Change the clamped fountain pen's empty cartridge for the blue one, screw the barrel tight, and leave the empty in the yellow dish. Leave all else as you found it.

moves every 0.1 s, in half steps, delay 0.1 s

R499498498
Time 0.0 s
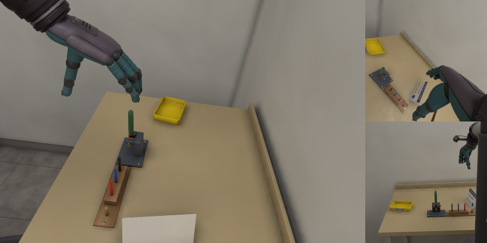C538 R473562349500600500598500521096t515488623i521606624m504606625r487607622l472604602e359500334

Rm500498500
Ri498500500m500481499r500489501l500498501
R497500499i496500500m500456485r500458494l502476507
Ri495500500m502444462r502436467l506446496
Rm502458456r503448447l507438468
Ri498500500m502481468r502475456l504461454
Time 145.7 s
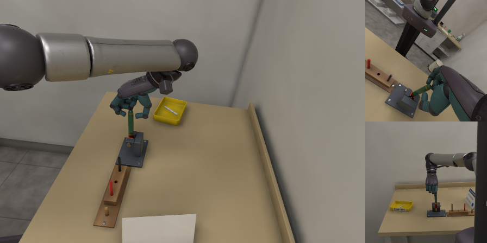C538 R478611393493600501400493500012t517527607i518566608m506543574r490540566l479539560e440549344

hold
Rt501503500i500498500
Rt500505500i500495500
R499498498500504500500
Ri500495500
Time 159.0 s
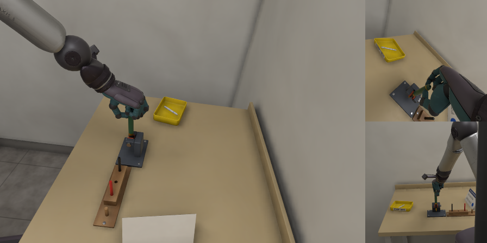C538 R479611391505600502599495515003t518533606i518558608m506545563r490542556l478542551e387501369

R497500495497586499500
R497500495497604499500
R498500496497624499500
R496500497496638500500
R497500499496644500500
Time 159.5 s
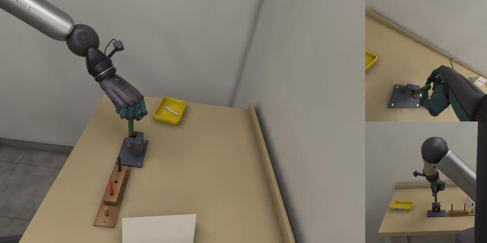C538 R479611391504600499587496450003t518533607i518558608m506545563r490542556l478542551e373519399

R497500499496646500500
R497502499496646502500
R497502499496646502500
R496502500497638504500
R495502498497606504500
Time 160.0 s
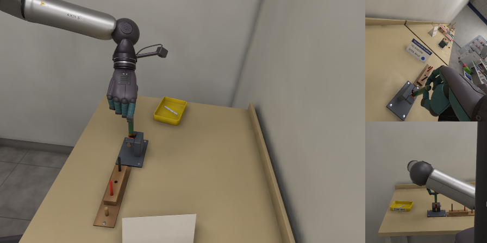C538 R478611391501600495500495400003t514533607i518558608m506545563r490542556l478542551e389543408

R495502498500572504500
R495502498499548503500
R496498497500492500500t509520487r500501500
hold
hold
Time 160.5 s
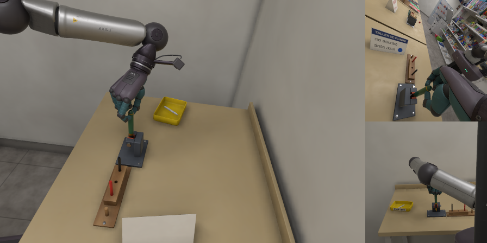C538 R478611392498600495451495413003t511534607i519558608m506545563r490543556l478542551e404549402

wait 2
Rt507516490i503484490
R496496497t503506497i501494497
Rt500499500i500501500
Rt500496500i500503500
Rt499494500i499506500
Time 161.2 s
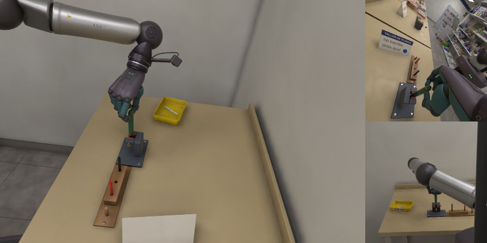C538 R478611392499600494460494409004t512533607i519558609m506545563r490543556l478542551e401548404

R497496499500498500500t501484500i498518499m500499505r500498503l501498503
R497490499500480500500t503487499i498515499m500498507r500499503l500499503
R497478499500456500500t504493499i499510499m500498508r500498507l501498505
R497464499500432500500m500500506r500500504l500499502
R497454499500416500500m500501504r500499503l500500502
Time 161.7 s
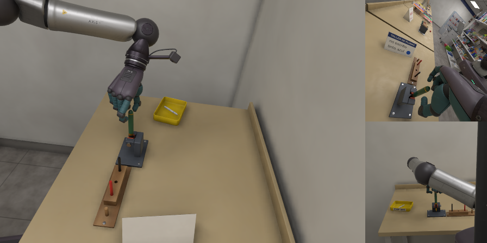C538 R478609392500600494473494404026t515518606i517575608m506542571r490541561l478540555e398546405

R496444497500404500500i500499500r500500502l500500502e397430511
R494438497498396501500r500500502
R487434498498388501500m500500501r500500502
R481432499498384501500r500500502l501500501
R475432500499384498500l501500501
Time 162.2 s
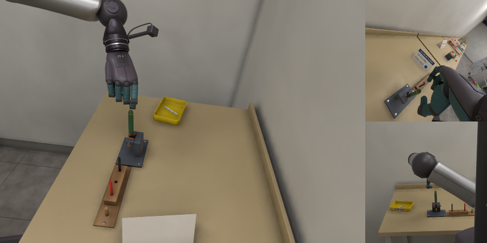C538 R477597392502600496543495410025t516519606i517574608m506544574r490541564l478540558e378530406

R470434500499386498500
R470442500499392498500r500499501l500499501
R473452501499400498500
R479464500499412498500
R487474500499426498500
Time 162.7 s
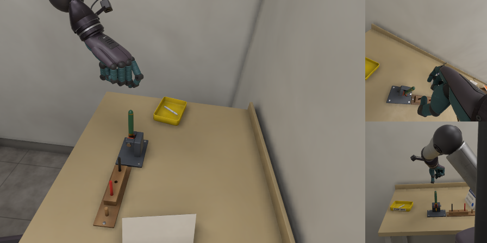C538 R472585392505600498594495467025t516519606i517574608m506543574r490540566l478539559e362505385

R492484497499452498500
hold
R497496499500492500500
hold
hold
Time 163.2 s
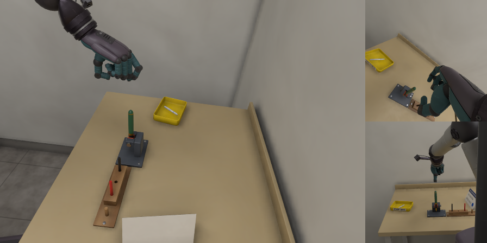C538 R471582393506600499600494494025t516519606i517574608m506543574r490540566l478539559e362496370

hold
hold
hold
hold
hold
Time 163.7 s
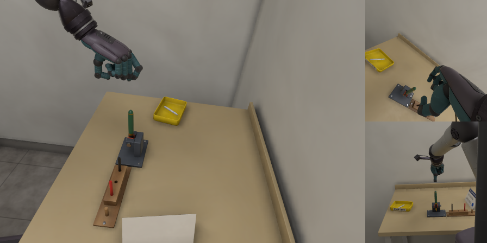C538 R471582392506600499600494494025t516519606i517574608m506543574r490540566l478539559e362495370

hold
hold
hold
hold
hold
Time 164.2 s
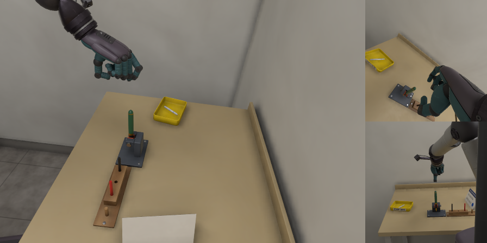C538 R471582392506600499600494494025t516519606i517574608m506543574r490540566l478539559e362495370

done
